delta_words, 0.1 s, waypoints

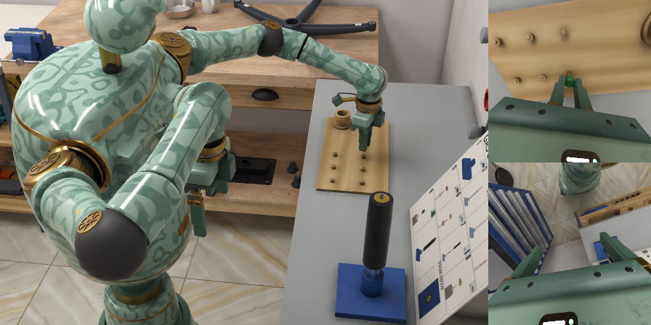R -87 739 867, 0 100 0, 28 0 96, 110. L 298 1043 1476, 0 100 1, 50 -1 86, 18. Base. Camera 1099, -2 60 80, 100 4 0

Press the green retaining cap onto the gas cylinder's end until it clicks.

R right 0 L near 1 tipnear 1 close 18 B500500500
